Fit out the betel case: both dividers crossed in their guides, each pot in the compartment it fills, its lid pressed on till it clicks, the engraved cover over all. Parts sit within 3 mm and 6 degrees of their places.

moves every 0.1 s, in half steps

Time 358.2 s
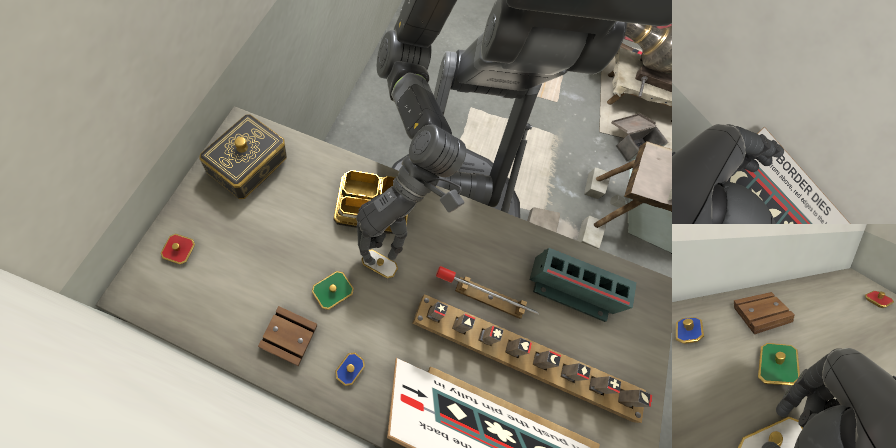C566 R524686317511589456403500475014t515527624i516567625m506544574r490540566l478539560e538665421 L654621288401498487487504599096t515512623i521394624m504394625r487393622l472396602e702656389

R500534500
R500528502
R498516502
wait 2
Rt500502500i500498500
Rt500504500i500496500
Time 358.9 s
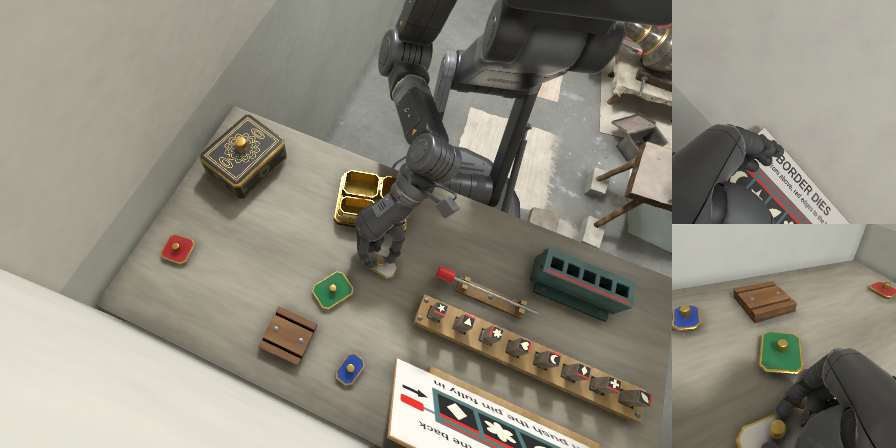C566 R524691317511589456403500475013t516527624i516566625m506544574r490540566l478539560e539665422 L654621288401498487487504599096t515512623i521394624m504394625r487393622l472396602e702656389

hold
Ri500495500
Rt499503500i500495500
Rt499503500i500495500
Ri500494500
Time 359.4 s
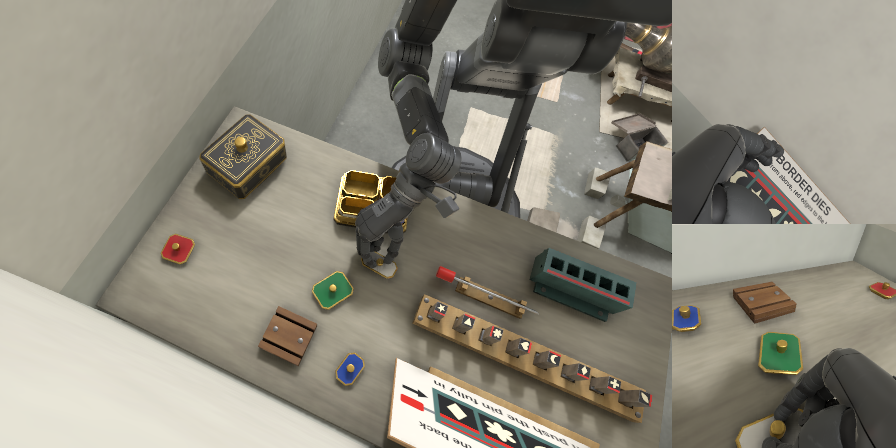C566 R524691317511589456403500475006t516531624i516560626m506544574r490540566l478539560e539665422 L654621288401498487487504599096t515512623i521394624m504394625r487393622l472396602e702656389

Rt499504500i500494500
Ri500499499
Rt501500500i501496499
Rt501505498i502491497m500500499r500500499l500500499
Rt501510497i503485496m500500497r500500497l501500497
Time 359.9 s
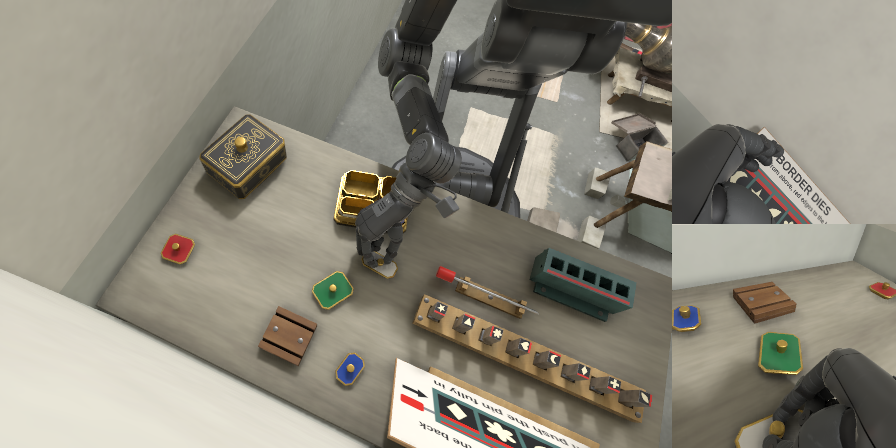C566 R524691317511589456403500475003t516532624i516558626m506544574r490540566l478539560e539665422 L654621288401498487487504599096t515512623i521394624m504394625r487393622l472396602e702656389

Rt501514495i503484494
R500490500t500512496i501487495m500500497r500500497l501501497
R500480500i501487495m500500497r500500497l501501497
R500470498t501510497i501490496m500500497r500500497
R500466498t501506498i501494498m500500497r500500497l500500498
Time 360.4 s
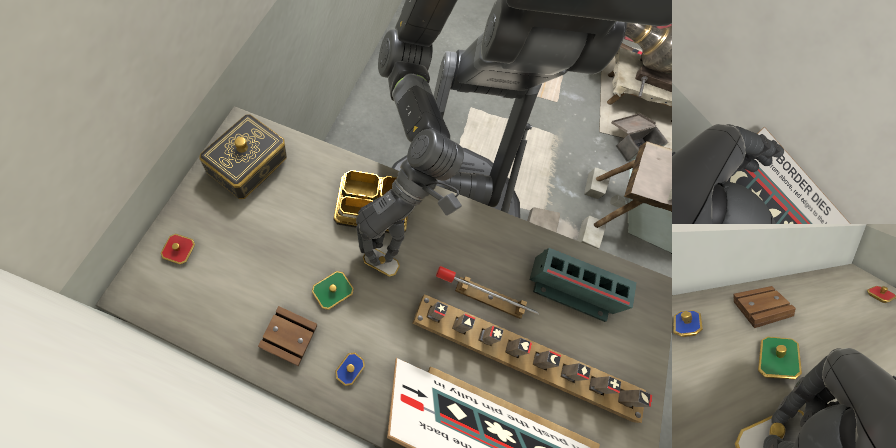C566 R525688317511589456403500475002t515533624i517556626m506544569r490540561l479540555e539665421 L654621288401498487487504599096t515512623i521394624m504394625r487393622l472396602e702656389

R498468500t501506499m500500497r500500497l500500498
R498476500m500500497r500501498
R498486500m500500497l500501499e491498495
hold
Rt501507498r499502499
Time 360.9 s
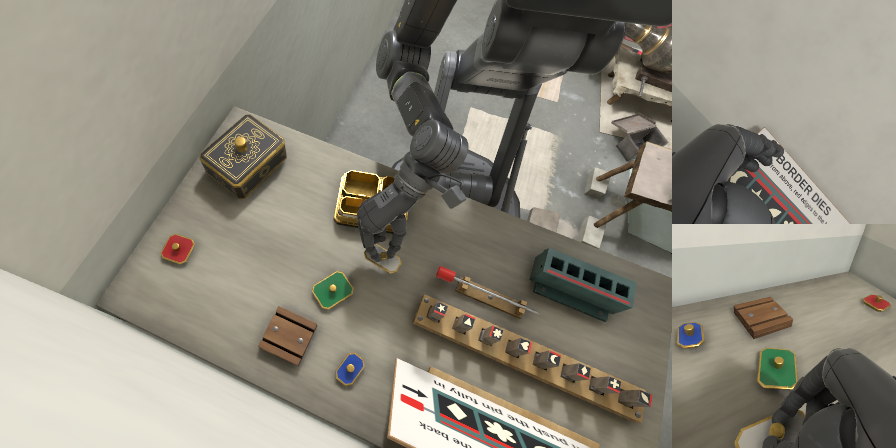C566 R524683317511589456403500475003t515532624i516556626m506544565r490541559l479540553e538665420 L654621288401498487487504599096t515512623i521394624m504394625r487393622l472396602e702656389

hold
R498496500
R495484511500494500500
R489470524500486500500
R477460541502480498500
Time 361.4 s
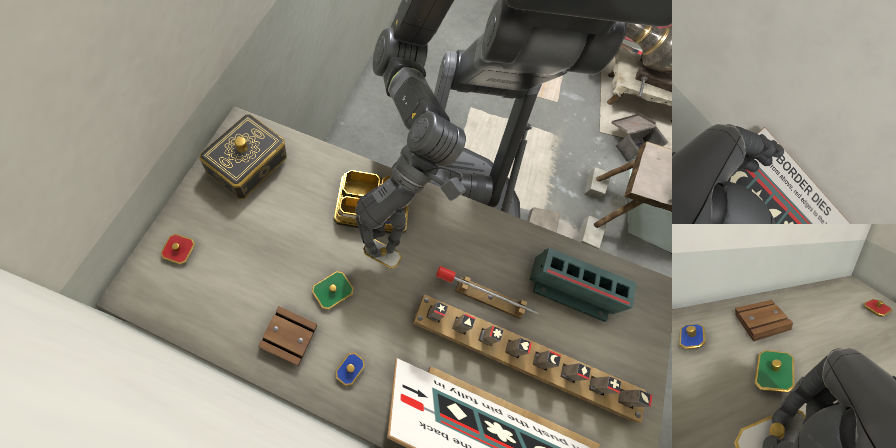C566 R524680319513589456404500470003t515532624i516556626m506544565r490542558l478541553e535664422 L654621288401498487487504599096t515512623i521394624m504394625r487393622l472396602e702656389

R471458554502474498500
R465470569502470498500t502508498
R462488578502472498500t502507498e434462599
R465502573500474500500t501507498
R472510560500476500500
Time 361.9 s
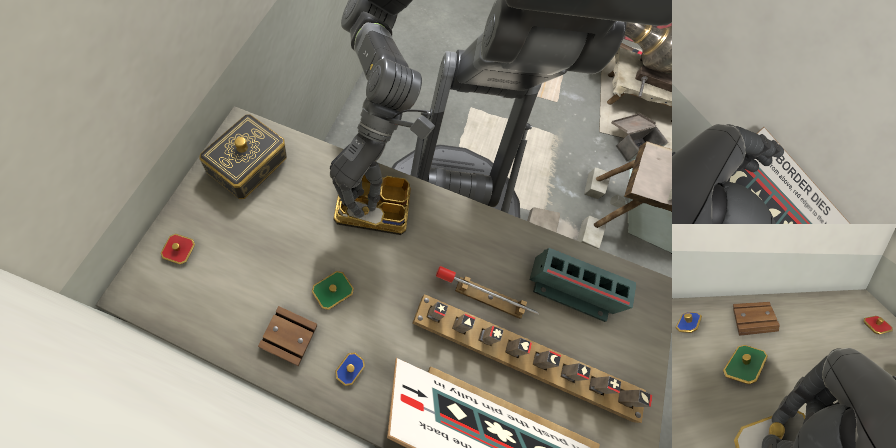C566 R516674336524589462414502450003t516532624i516556626m506544565r490542558l478541553e519656444 L654621288401499488487504599096t515512623i521394624m504394625r487393622l472396602e702656389

R483520537502484500500
R492524513i501494498
R498516502
R500506500
hold
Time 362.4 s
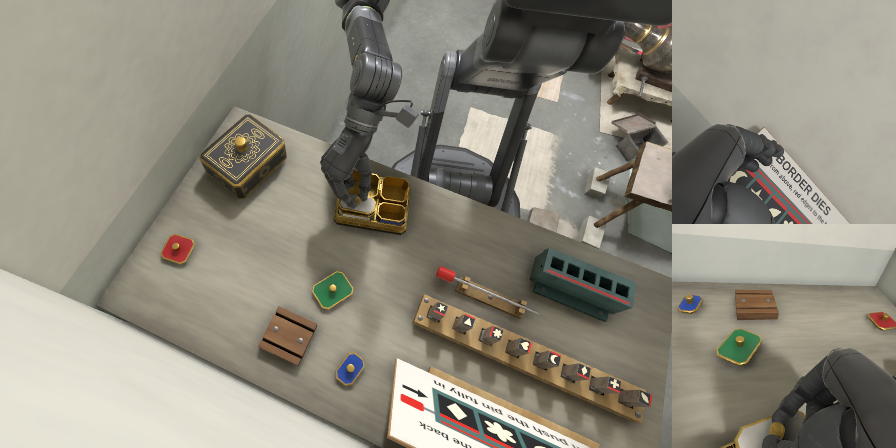C566 R513678343527590465419502442003t516532624i516557626m506544565r490542558l478541553e517652452 L654621288401499487487504599096t515512623i521394624m504394625r487393622l472396602e702656389

hold
R500502498500498500500
R502506500500496502500
R502508500501494504500
R502510500
R502510500
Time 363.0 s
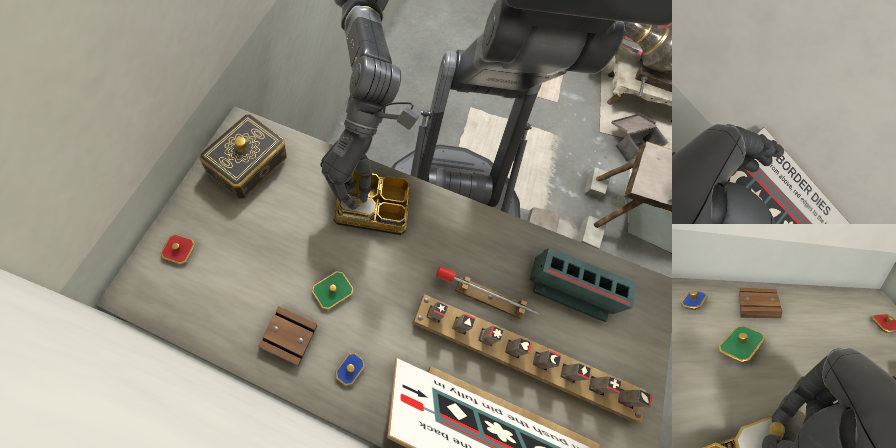C566 R513680343527590466421501439003t516532624i516557626m506544565r490542558l478541553e517652453 L654621288401499487487504599096t515512623i521394624m504394625r487393622l472396602e702656389

R500510500
R500510498
R500510498
R500514500t501508498
R500518498500500500500t501509498i501492498l500501499
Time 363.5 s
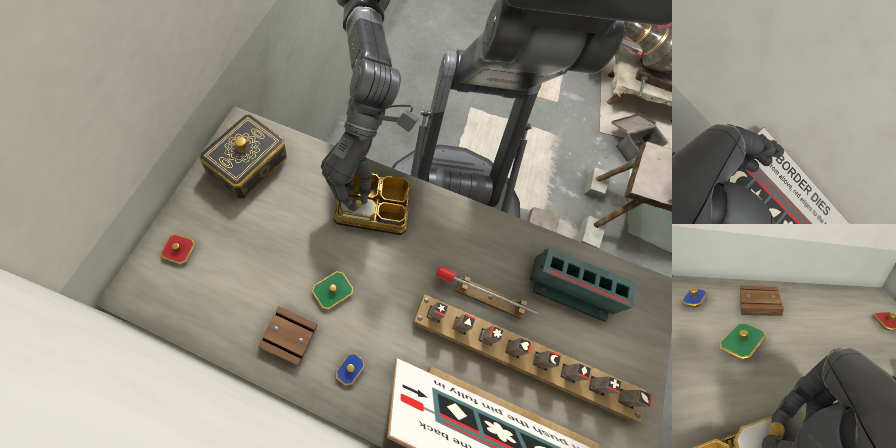C566 R513682343527590465421500439003t516532624i517556626m506544565r490542558l478541553e518652453 L654621288401498487487504599096t515512623i521394624m504394625r487393622l472396602e702656389

R500522498t500510497i501491497m500501499r500500499
R497500496500500500500t500513496i501489496
R500500498502500500500i502486494m500501498r500501498l500500499
hold
hold
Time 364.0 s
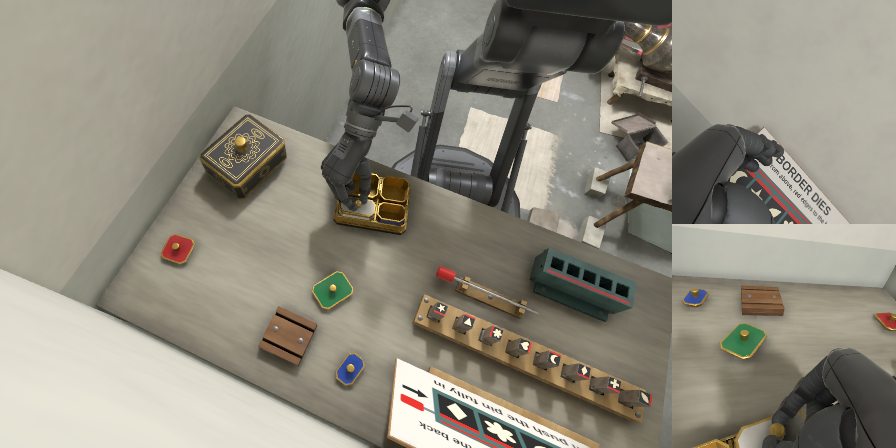C566 R513682343527590465421500438003t516532624i516555625m506545563r490543556l478542552e518652453 L654621288401499487487504599096t515512623i521394624m504394625r487393622l472396602e702656389

Ri502487495
hold
Rt501512497i502488496
Rt500505499i501494499
Rt500499500i500500499
Ri500501500
Rt500498500i500502500
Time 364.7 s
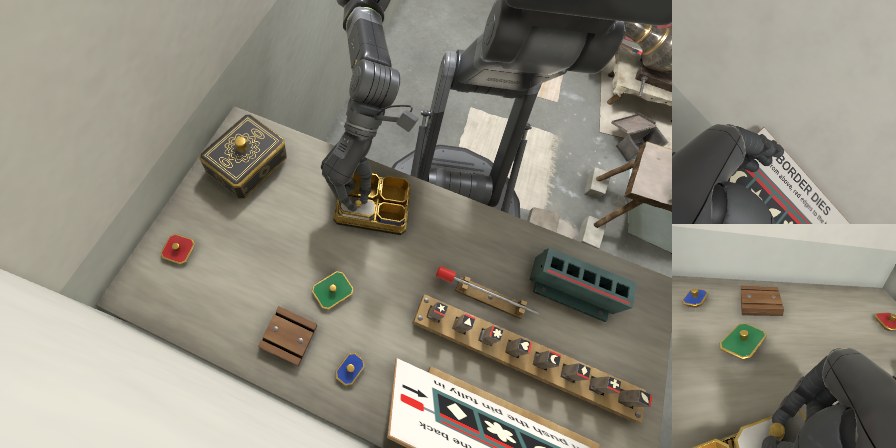C566 R513682343527590465421500439005t516531624i516557625m506545563r490543556l478542551e518652453 L654621288401499487487504599096t515512623i521394624m504394625r487393622l472396602e702656389

Rt500498500i500502500
Rt500496500i499504500
Rt500495500i499505499
Rt500494500
Ri499504500
Rt499496500i500501500
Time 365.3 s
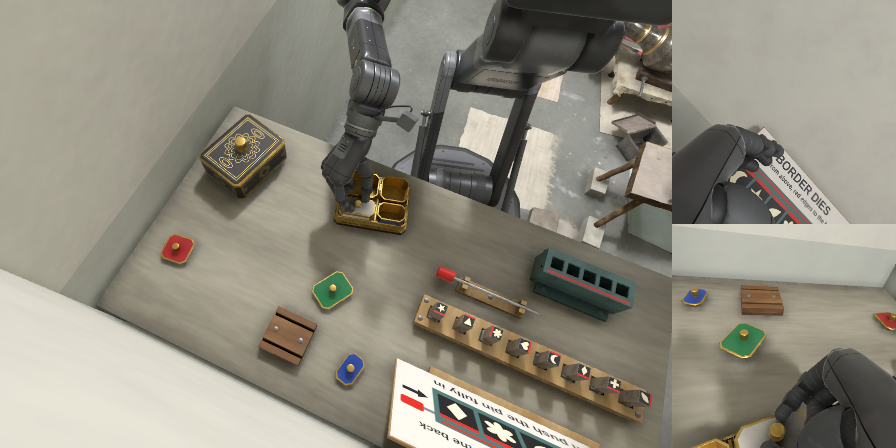C566 R513682343527590465421500439012t516526624i515562625m506545563r490543556l478542551e518652453 L654621288401499487487504599096t515512623i521394624m504394625r487393622l472396602e702656389

R499488494t498501501i499503501m500498512r500497510l501498508
R498472488t499503500i500499500m500498511
R497468462500496500500i500499500
R495478432500494498500t500501500i500501500r500500502
R492484410498492498500t500499500i500504500m500501501r500500501
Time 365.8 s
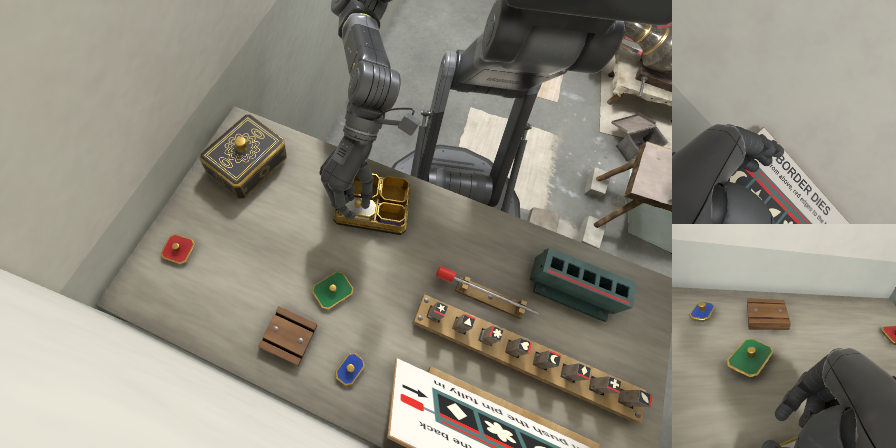C566 R512677335528590466422500437010t515528624i515563625m506543573r490540566l479539559e514653444 L654621288401499487487504599096t515512623i521394624m504394625r487393622l472396602e702656389

R493488400496490497500i500504500
R493490402496490497500
R493492402498492498500
R493496402498492498500
R495498400496492499500
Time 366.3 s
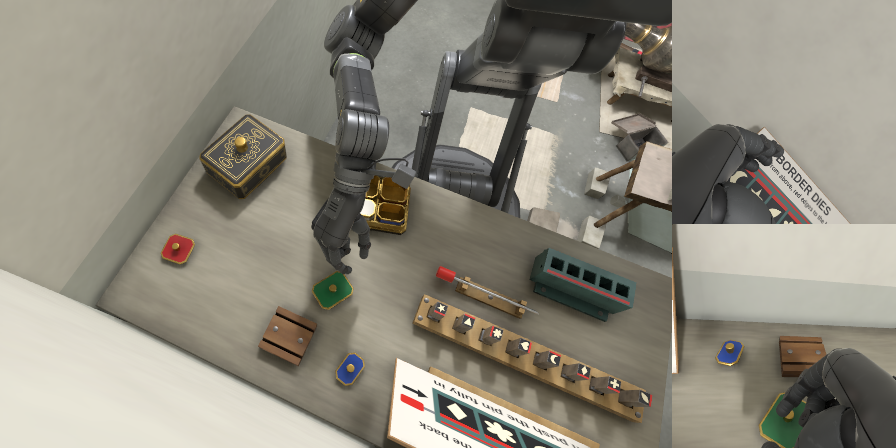C566 R511675308534588467428501430013t515527624i515566625m506544574r490540566l479540559e511653418 L654621288401499487487504599096t515512623i521394624m504394625r487393622l472396602e702656389

R495502400496492499500
R493506402496492499500
R493510404496490497500
R494516406497490496500
R494522410498492498500
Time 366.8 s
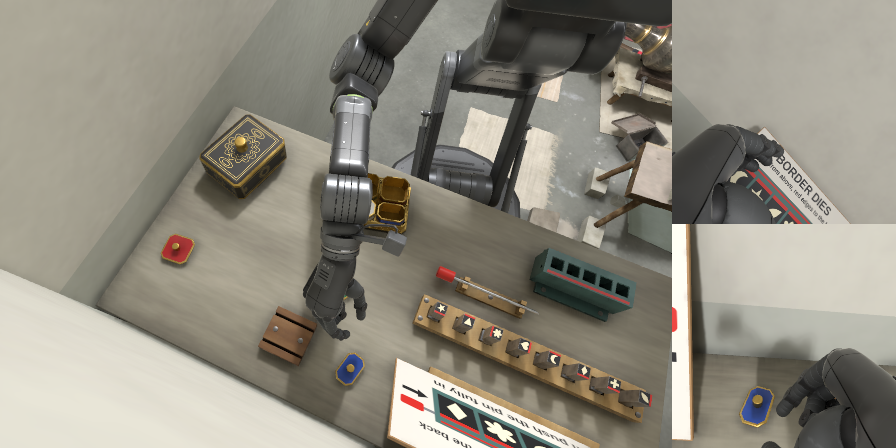C566 R509677281539586468435501424013t515527624i515566625m506544574r490540566l479540559e515647394 L654621288401499487487504599096t515512623i521394624m504394625r487393622l472396602e702656389

R495526418496494499500
R498526442496496499500
R500526470498498500500
R499520490
R500506500498500500500
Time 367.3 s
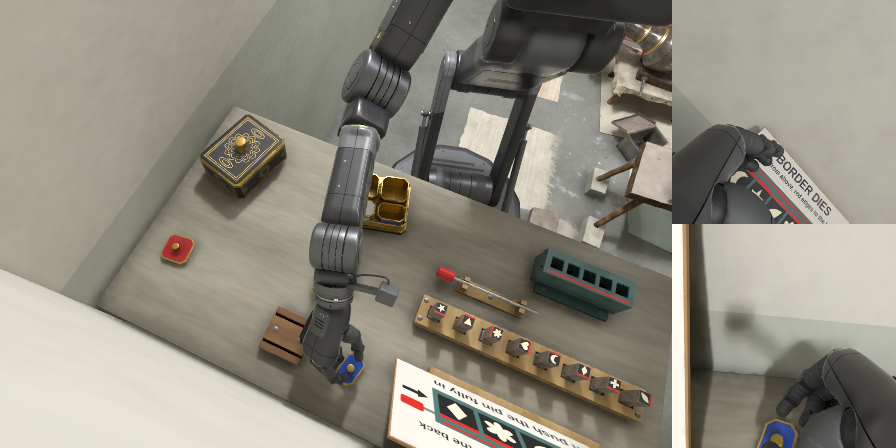C566 R509684267541585468438501421013t515527624i515566625m506544574r490540566l479540559e519641380 L654621288401499487487504599096t515512623i521394624m504394625r487393622l472396602e702656390

hold
hold
hold
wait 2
R499498504
hold
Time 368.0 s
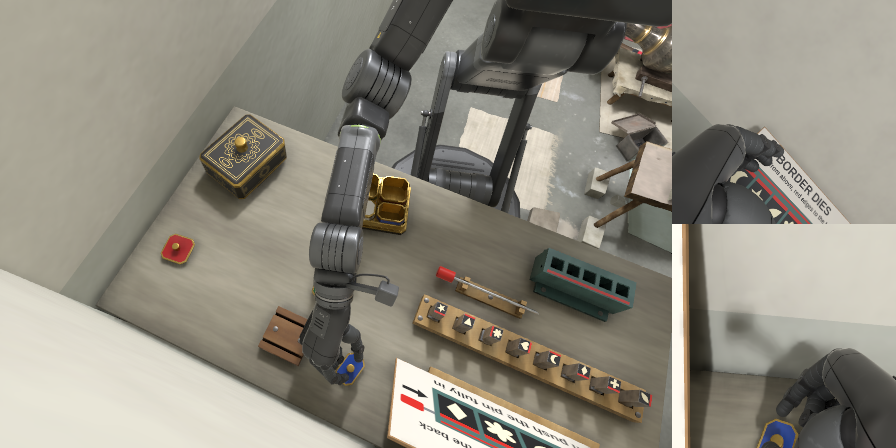C566 R509684268541585468438500421013t515527624i515566625m506544574r490540566l479540559e519641380 L654621288401499487487504599096t515512623i521394624m504394625r487393622l472396602e702656389

R501496504
hold
hold
R500514502
R500530502
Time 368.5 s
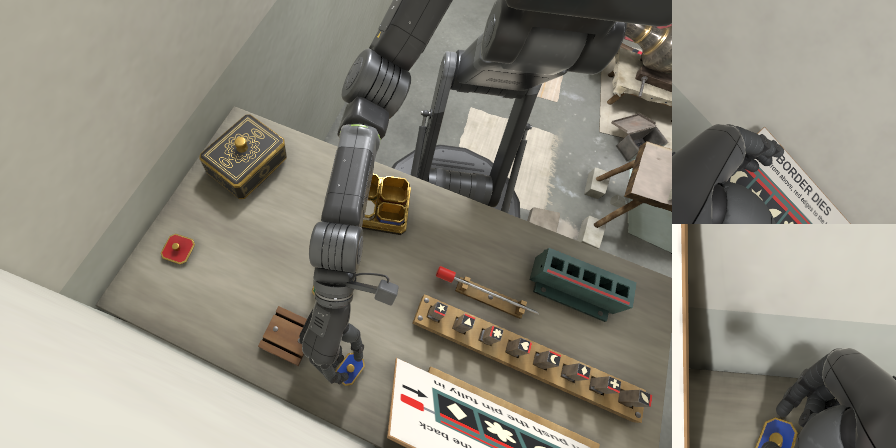C566 R509684268541585467438500421013t515527624i515566625m506544574r490540566l479540559e519642380 L654621288401499487487504599096t515512623i521394624m504394625r487393622l472396602e702656389

R502532502
R502526502
R500514502
hold
hold
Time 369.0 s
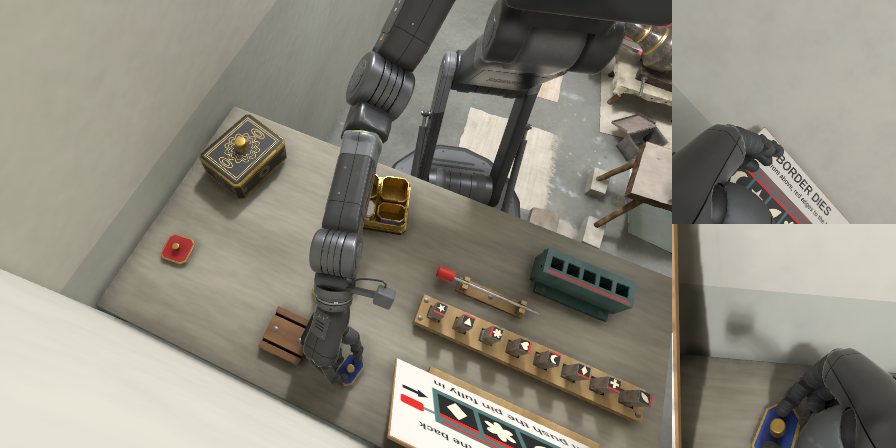C566 R509691268542585468438500421013t516527624i515566625m506544574r490540566l479540559e521642379 L654621288401499487487504599096t515512623i521394624m504394625r487393622l472396602e702656389

Rt499502500i499499500
Rt500504500i500497500
Rt499504500i500496500
Rt499504500i500496500
Rt499503500i500496500
Rt499504500i500496500
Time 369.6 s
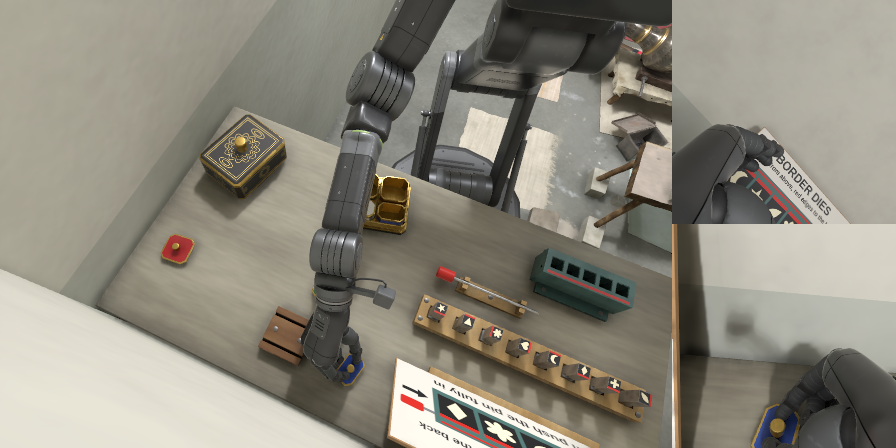C566 R509691268542585468438500421007t516531624i515562625m506544574r490540566l479540559e521642379 L654621288401499487487504599096t515512623i521394624m504394625r487393622l472396602e702656389

Rt499504500i500496500
Rt499504500i500501500
Rt499505500i500501500
Rt499505500
Rt499506500
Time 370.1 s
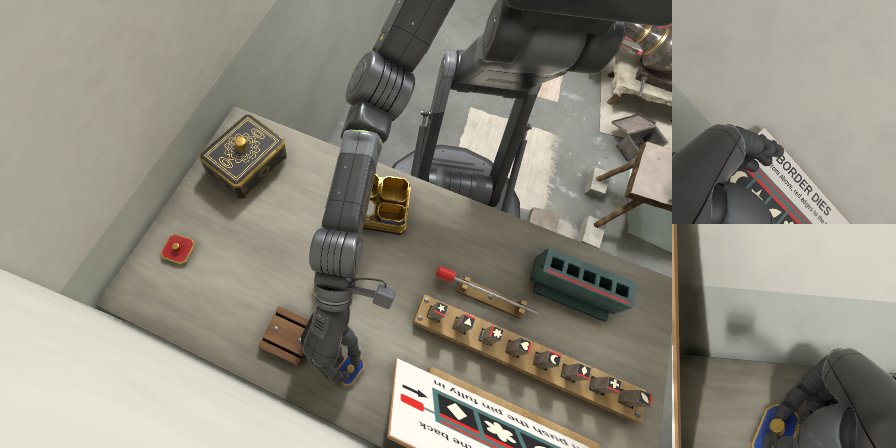C566 R509691268542585468438500421003t516535625i515562626m506544574r490540566l479540559e521642379 L654621288401499487487504599096t515512623i521394624m504394625r487393622l472396602e702656389

Rt499503500i500499500
Rt500506497i501493498r500500499
Rt500511495i502487496m500500497r500500497l500500498
R500498500t501515494i503485495l501500497
R500488500t500510497i502490497m500500497r500500497
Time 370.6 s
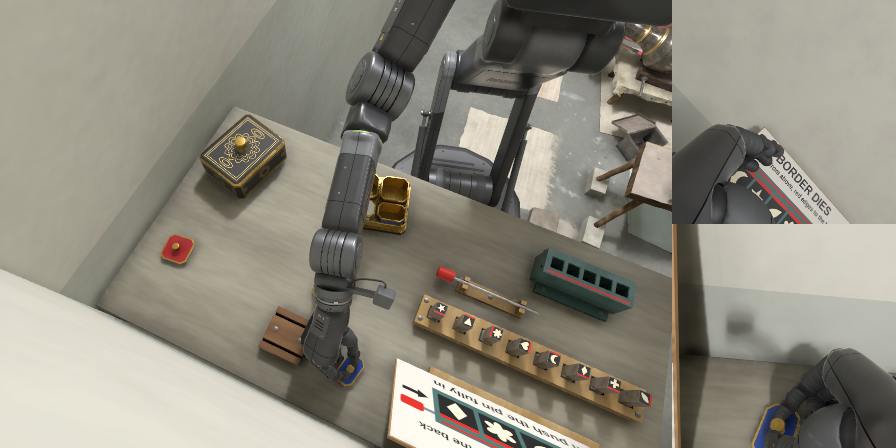C566 R509691268542585468438500421000t516537624i516560625m506544572r490540563l479540557e521642379 L654621288401499487487504599096t515512623i521394624m504394625r487393622l472396602e702656389

R500478500t499506498i500494498m500500497r500500497l501501498
R500468502t500506498m500500497l500500498
R500464502m500500497r500500497l500500498
R500468502t501507498m500500497r500501497l500500498
R500474502
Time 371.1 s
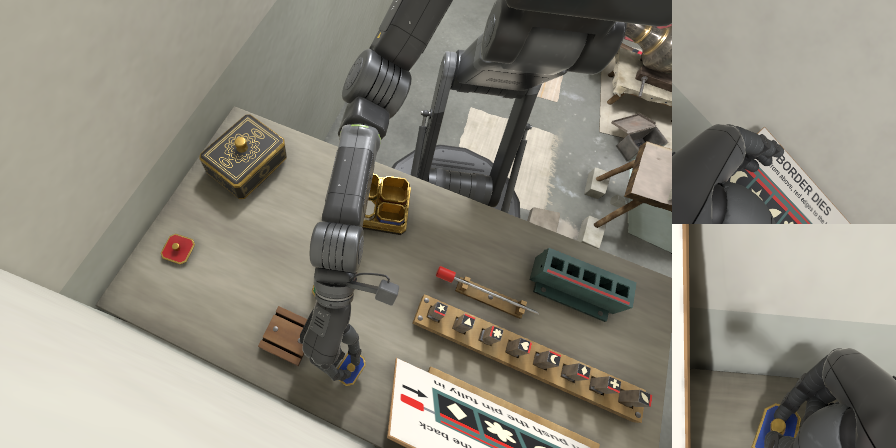C566 R509684268541585468438500421001t515536624i516560625m507544567r490540559l479540554e519642380 L654621288401499487487504599096t515512623i521394624m504394625r487393622l472396602e702656389

R500484502
hold
hold
hold
R507488519500508500500e493512523
R513478539500516500500
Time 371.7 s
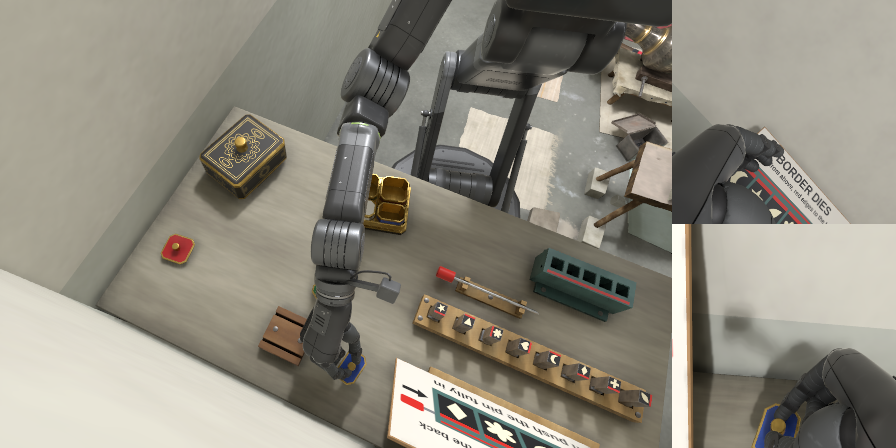C566 R509682269541585467436500423001t515536624i516560625m507544567r490541559l479540553e518642382 L654621288401499487487504599096t515512623i521394624m504394625r487393622l472396602e702656389

R520470558500524500500t502508498m500500498r500501499l500501499
R523464568500532500500t502509498i501492498
R523464572500534500500t502510497i502490497m500500497r500501498l500501498
R525470571500534498500t501512496i502489496r500501498
R526478575502534498500t501513496i502487496
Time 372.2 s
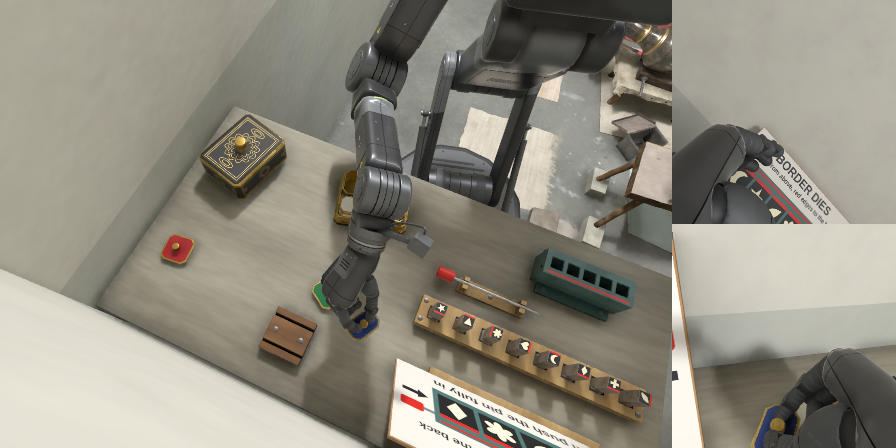C566 R515673286530585456417500444001t516537624i516560625m507545564r490542557l478541552e522654398 L654621288401498487487504599096t515512623i521394624m504394625r487393622l472396602e702656390

R527484581502534500500t501514495i502486495
R527490585500536500500r499501499
R527496585500536500500m500501499e541530551
R530498587502534500500e541526551
R530502589502534498500e547522550
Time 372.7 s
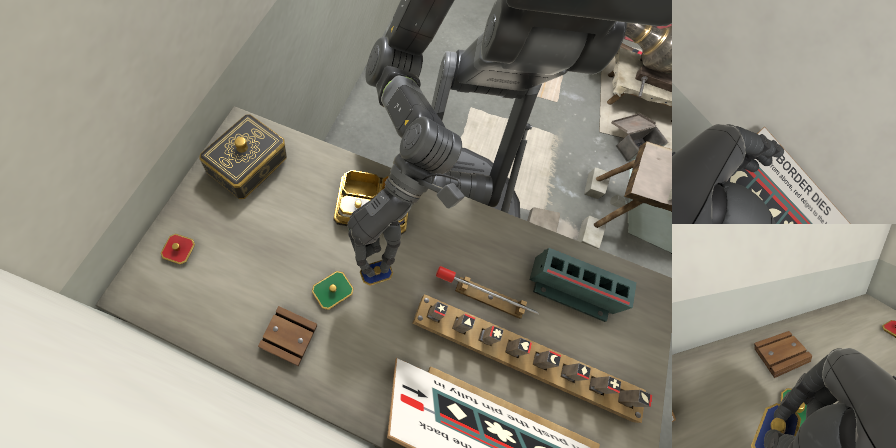C566 R521671309514585449404500474001t516537624i516560625m507545563r489543556l478541551e533662413 L654621288401498487487504599096t515512623i521394624m504394625r487393622l472396602e702656389

R529504585502534498500e543518549
R529506581502534500500e522510544
R526508577502534500500e513506539
R524510574502534500500e506504533
R525514571502532500500e517504534
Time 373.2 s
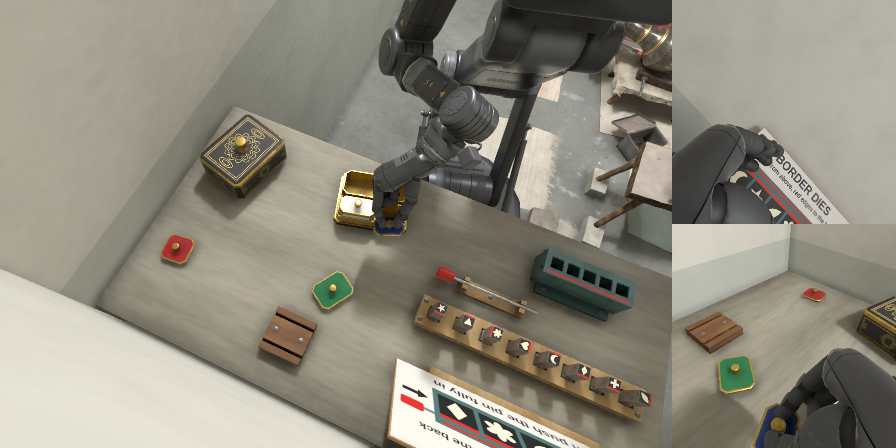C566 R528672329499585447400501503001t516537624i516560625m507545562r489543556l478541551e539665425 L654621288401498487487504599096t515512623i521394624m504394625r487393622l472396602e702656389

R523518566502530500500e529504537
R516524544502520500500e526504529
R509528519502510500500
R501520506t502511496i502488496
R498506500t501507498i501493498
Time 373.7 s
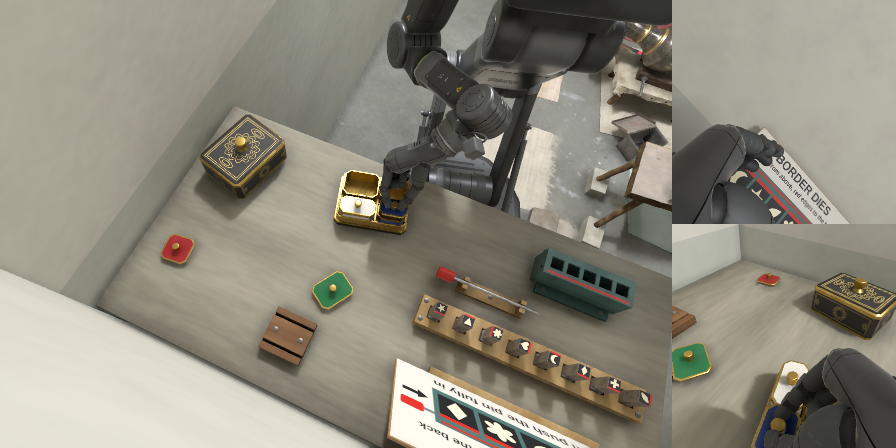C566 R532678341489585449402500522001t516537624i516560625m507545562r489543556l478541551e544666431 L654621288401498487487504599096t515512623i521394624m504394625r487393622l472396602e702656389

Rt501505498i501494498m500499501r500500501
Rm500499502l501500501
hold
Rr500500501
R500500498
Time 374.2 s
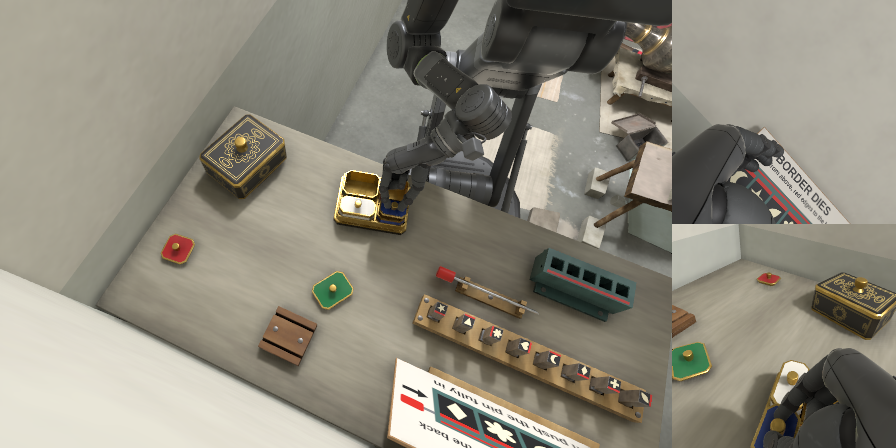C566 R531678341489585449402500521002t516536624i516560625m507544564r490543557l479541552e544666431 L654621288401498487487504599096t515512623i521394624m504394625r487393622l472396602e702656389

R497502496
hold
hold
hold
R498500500500498500500
R498506502500496498500
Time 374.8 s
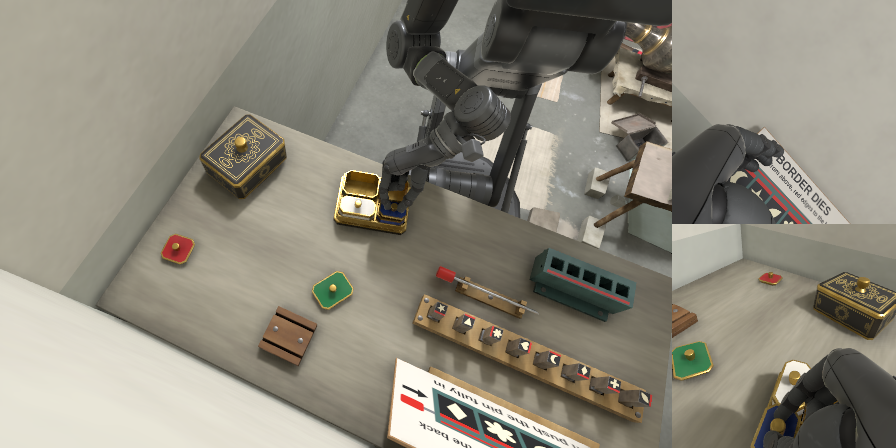C566 R531679341490585449402501520002t516536624i516560625m507544564r490543557l479541552e544666431 L654621288401498487487504599096t515512623i521394624m504394625r487393622l472396602e702656389

R496510503502494498500
R496510501
R498510500
R500510500
R500510498
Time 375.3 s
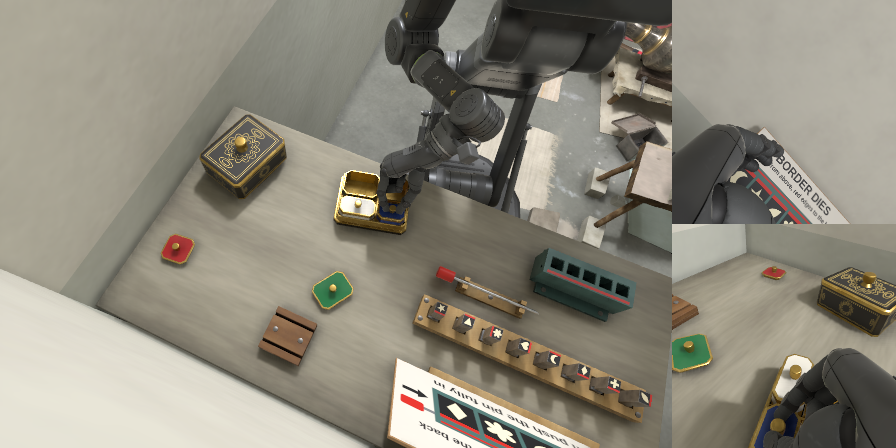C566 R531682341492586449402501518002t516536624i516560625m507544564r490543557l479541552e543666433 L654621288401498487487504599096t515512623i521394624m504394625r487393622l472396602e702656389

R500510498
R498514500t501507498m500500501
R498518500t501509498i501492498
R498522500t500510497i501491497m500500499r500500499
R498526498t500512497i501489497l500500499
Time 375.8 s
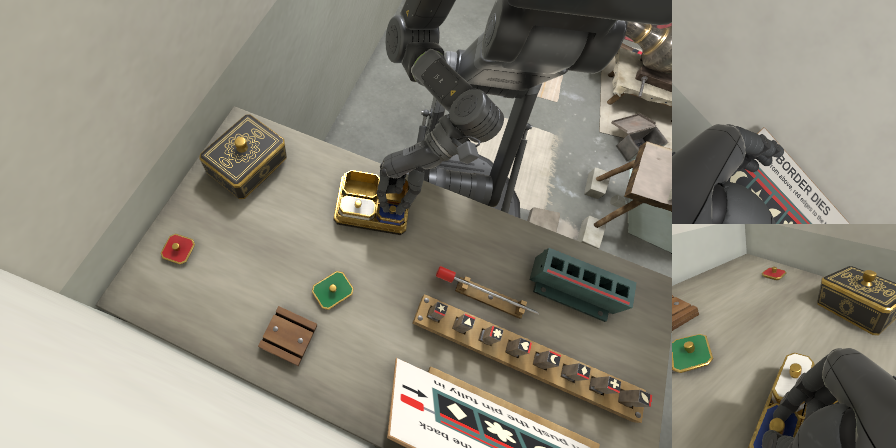C566 R531682341491585448402501518001t517536624i516560625m507544564r490543557l479541552e543666434 L654621289401498487487504599096t515512623i521394624m504394625r487393622l472396602e702656389

R497500496502500500500t499514495i501488496m500501498
hold
R497502496i502487496r500501499
Rt501513496
hold
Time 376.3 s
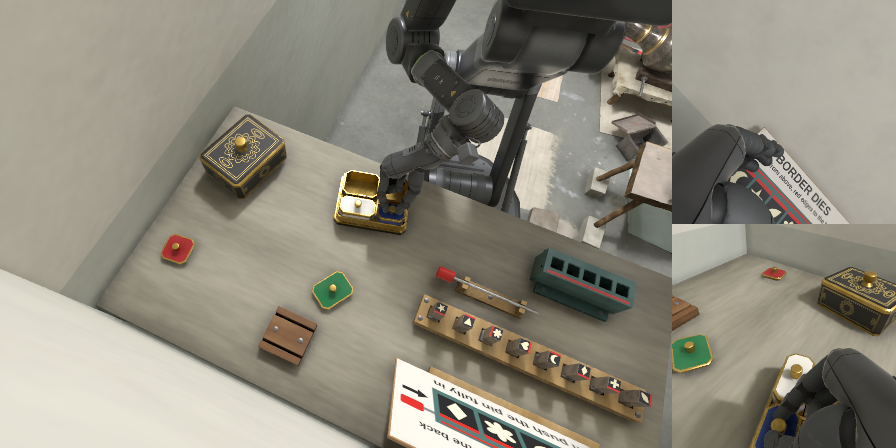C566 R531682341491585448402501518001t516537624i516560625m507545563r490543556l478541551e544666434 L654621288401498487487504599096t515512623i521394624m504394625r487393622l472396602e702656389

hold
R500502500502500498500t501508498i501492498
Rt500501500i500499500
Rt500499500i500501500
Rt500499500i500502500
Rt500498500i500502500
Rt500497500i500503500
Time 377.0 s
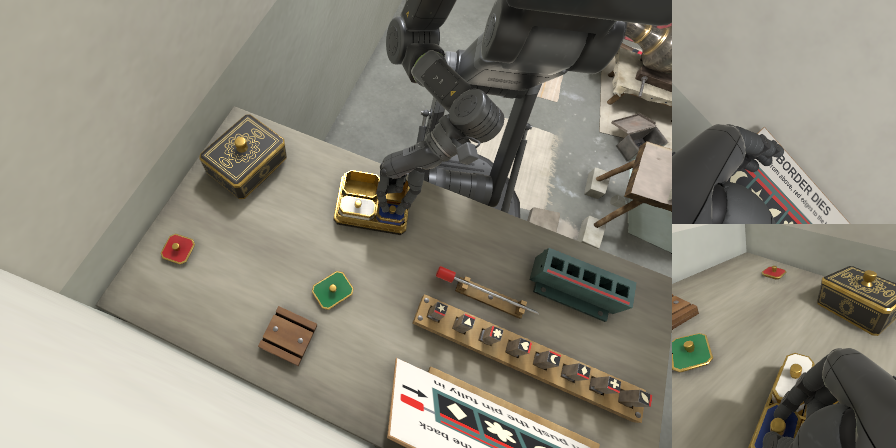C566 R531682341492585449402501518004t516535624i516562625m507545563r490543556l478541551e544666434 L654621288401498487487504599096t515512623i521394624m504394625r487393622l472396602e702656389

Rt499495500i499504500
Ri499505500
Rt499495500i499505500
Ri499505500
R496496499502498500500
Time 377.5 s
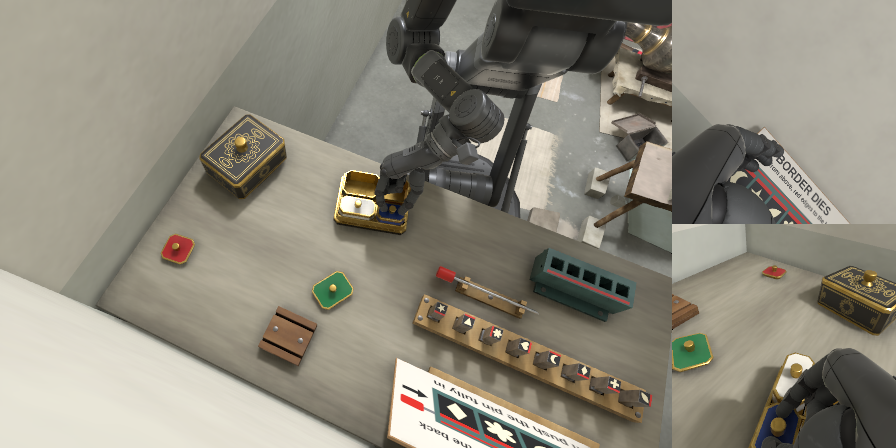C566 R531682341492586449402501518010t516530624i515565625m507545563r490543556l478541551e544666434 L654621288401498487487504599096t515512623i521394624m504394625r487393622l472396602e702656389

R491480493502494500500
R481468480500488500500t500496500i500502501m500499504r500498503l500499501
R467472460502476500500t500497500i500500501m500498507r500499503l501498505
R453484446504468499500t500498500i500499500m500498507r500498506l500499504e438486472
R448492438504464499500m499500506l500499503e430480473
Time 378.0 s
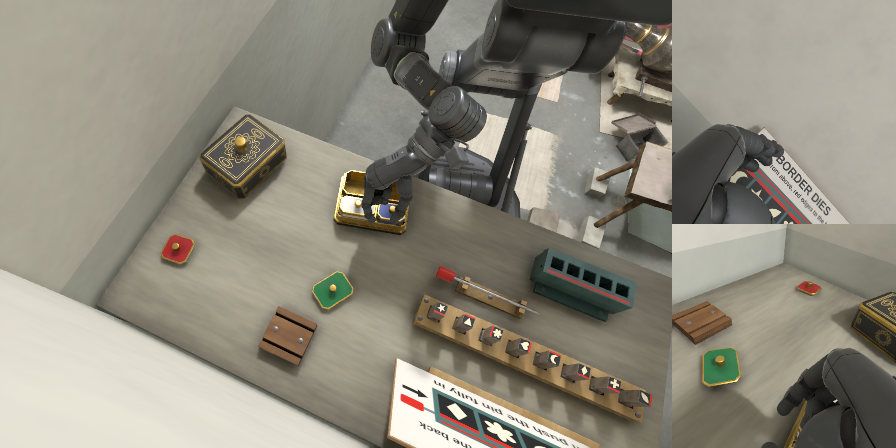C566 R525677333500587450400501502014t515526624i515568626m507543569r490542560l478540555e535664429 L654621288401498487487504599096t515512623i521394624m504394625r487393622l472396602e702656389

R443494435504464501500m499500505l500500502e430476471
R441496431502464502500m500500502r500500502e431474469
R440500429502462500500m500500502r500500502l501500502
R443506433504462499500r500500502
R447512436504464501500r500500502l500500502
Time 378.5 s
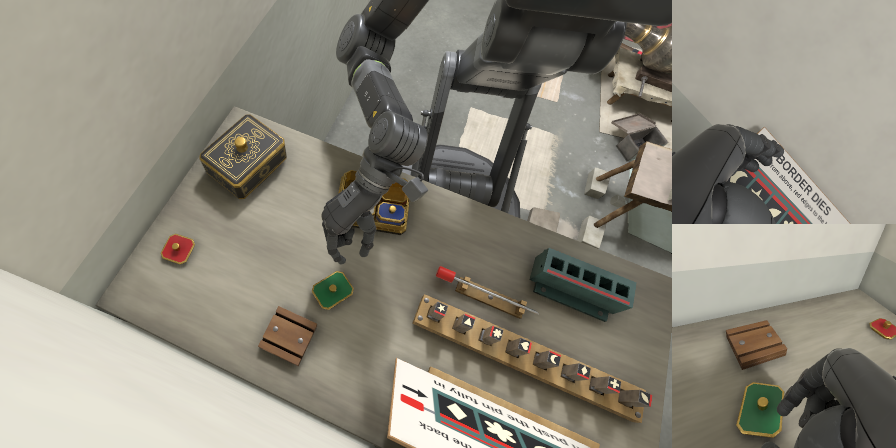C566 R509677313518589458407501464014t515526624i515568625m506543573r490541564l479539558e517657420 L654621288401499487487504599096t515512623i521394624m504394625r487393622l472396602e702656389

R452520442502466502500l500500502
R460526453500470502500
R472530469500478502500r500499501
R486526486500488502500
R495512495
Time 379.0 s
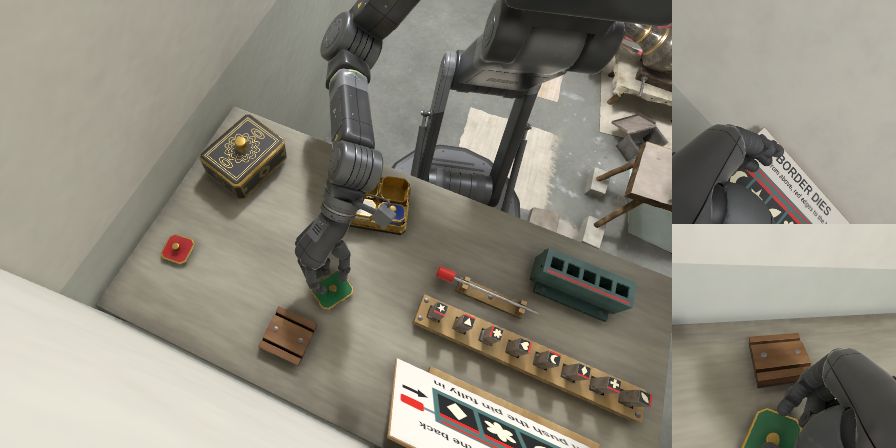C566 R501684304524590463416501446014t515526624i515568625m506543574r490540566l478539560e510651414 L654621288401499487487504599096t515512623i521394624m504394625r487393622l472396602e702656389

hold
hold
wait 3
R502500502
hold
hold
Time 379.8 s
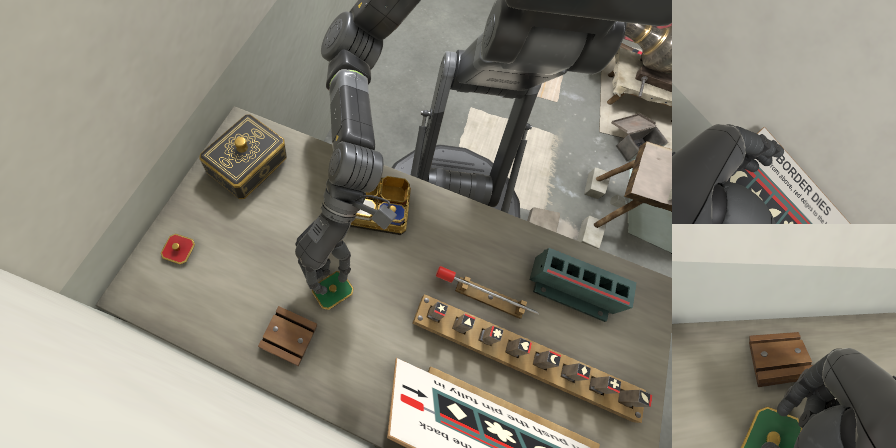C566 R501684304524590463416500446014t515526624i515568625m506543574r490540566l478539560e510652414 L654621288401499487487504599096t515512623i521394624m504394625r487393622l472396602e702656389

hold
R502514500
R502528502498498498500
R502532502
R500524500
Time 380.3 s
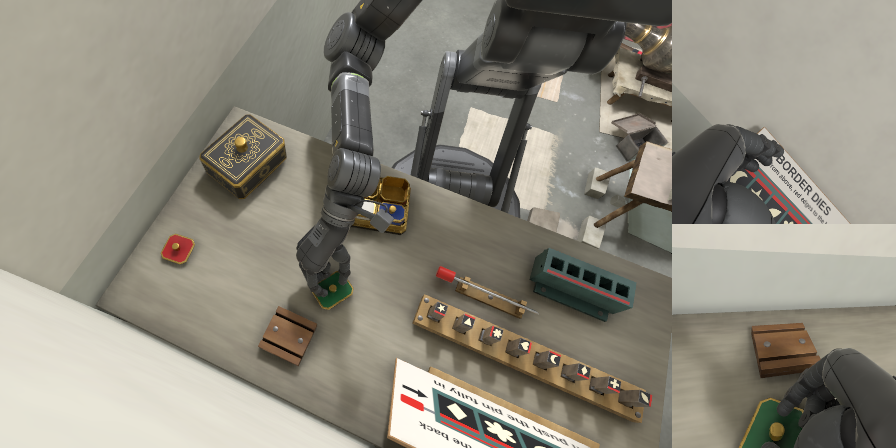C566 R502690304525589462416501445014t515526624i515568625m506543574r490540566l478539560e511653415 L654621288401499487487504599096t515512623i521394624m504394625r487393622l472396602e702656389

R500514500e500500502
R500504502e496498503
Re498498500
Rt500504499i501496499
Rt500509498i501491498m500500498r500500498l501500498
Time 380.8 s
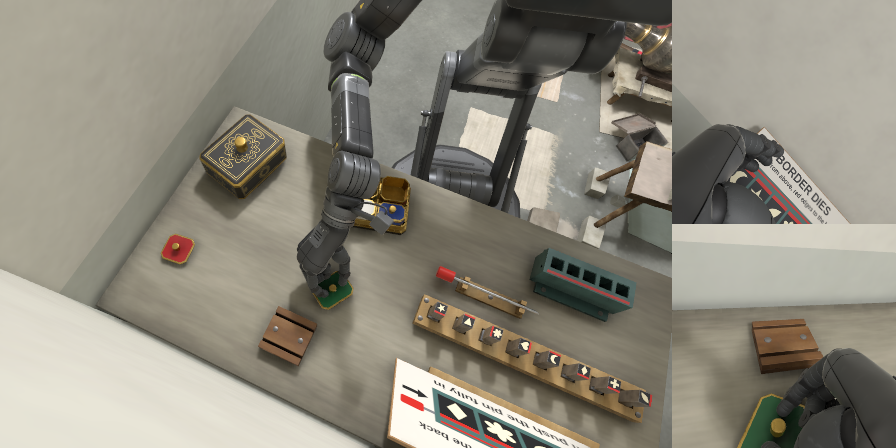C566 R502691304525589462416500445011t515528624i516566625m506543574r490540566l478539560e511652415 L654621288401499487487504599096t515512623i521394624m504394625r487393622l472396602e702656389

Rt500503500i500497500m500500501r500501500l501500500
Rt500501501i500499501
Rt500500501i500500501r500500501
Rt500502501i500497501
Rt500504500i500496500
Rt500504500i500495500
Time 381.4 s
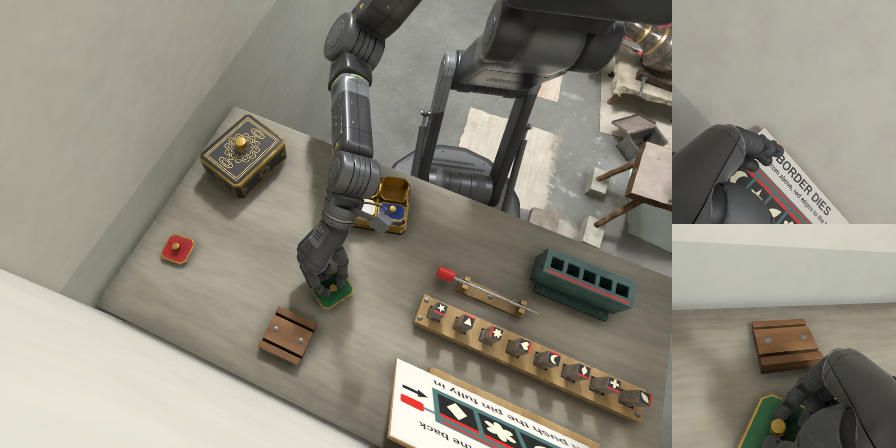C566 R502691304525589462416500445004t515533624i516561626m506543574r490540566l479539559e511652415 L654621288401499487487504599096t515512623i521394624m504394625r487393622l472396602e702656389

Rt500505500i500499500
Rt500502499i500497499
Rt500507497i501492497m500500498r500500498l500500499
Rt501512496i502486495m500500497r500500497l500500497
R500498500t501513496i502486495m500500497
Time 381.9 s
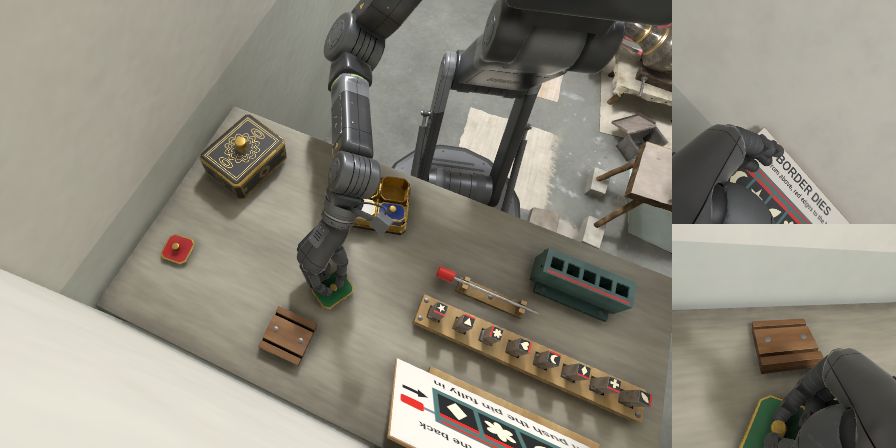C566 R502691304525589462416501445001t515535624i516559625m506543573r490540565l479539558e511652415 L654621288401499487487504599096t515512623i521394624m504394625r487393622l472396602e702656389

R500488500m500500497r500500497l501500497
R500478500t501513496m500500497r500500497
R500468500t502513496m500500497l501500498
R500466500m500500497r500500497l500500498
R500468500
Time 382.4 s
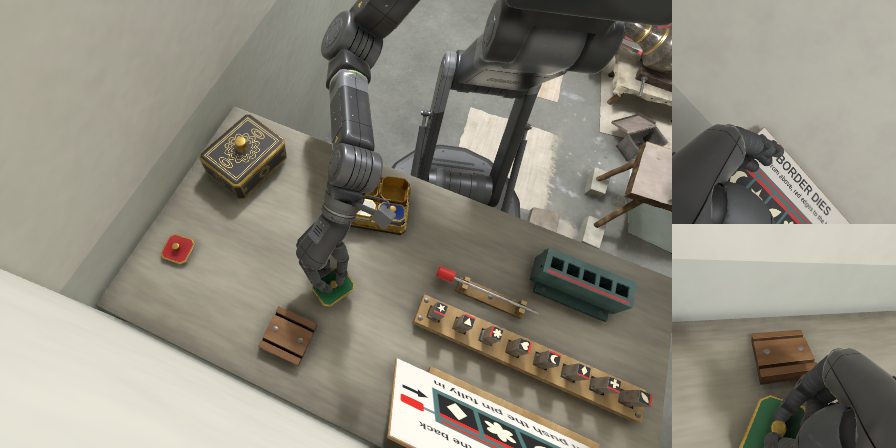C566 R502685304525589462416500445001t515535624i516558625m506544568r490540560l479540554e510652415 L654621288401499487487504599096t515512623i521394624m504394625r487393622l472396602e702656389

R500476500m500500497r500501497l500500498
R500484500
Rm500500497l500501498
R500498502m500500497r499501498
hold
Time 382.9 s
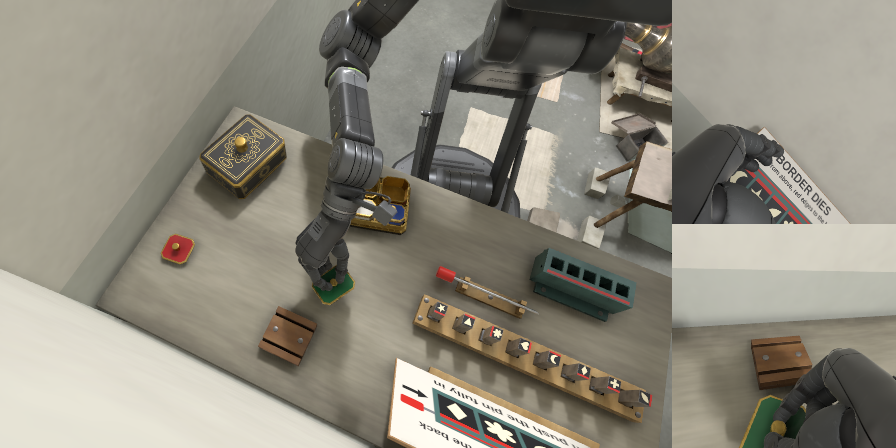C566 R502682304525589462416500445001t515535624i516558625m507544564r490541557l479541552e509651414 L654621288401499487487504599096t515512623i521394624m504394625r487393622l472396602e702656389

R500496502500502500500
R503480508500508500500m500501499r500502499l500501499
R506462517500516500500
R510456531500524500500
R514460545500530500500
